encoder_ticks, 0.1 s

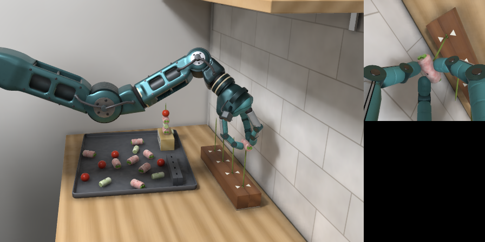R joints 3 58 61 -37 -75 -120, 751 -107 185, 38 -7 -92, -44 87 -25, 18, tips 0 -14 150, 20 11 152, -13 7 150. Torso joints 662. Base. Camera 355 -980 587, 22 91 -35, 97 -24 1
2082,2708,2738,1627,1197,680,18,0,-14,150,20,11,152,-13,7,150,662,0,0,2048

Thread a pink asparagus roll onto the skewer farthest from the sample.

2082,2690,2722,1621,1224,702,4,0,-12,149,9,5,147,-9,5,147,662,0,0,2048
